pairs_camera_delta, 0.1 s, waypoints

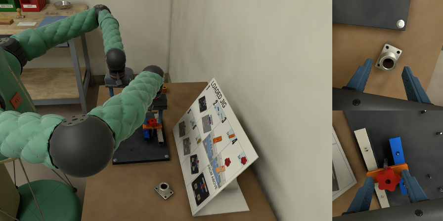R -57 43 1061, -4 80 61, -99 4 -12, 51. L -224 -59 1226, -4 80 61, -100 -2 -3, 54. Camera 764, 4 -79 -61

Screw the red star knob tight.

R: position x=+0 y=-1 z=+0 rotation rx=+1.6 ry=-31.2 rz=-23.7 | L: position x=+0 y=+0 z=+0 rotation rx=+0.1 ry=-0.3 rz=-0.2
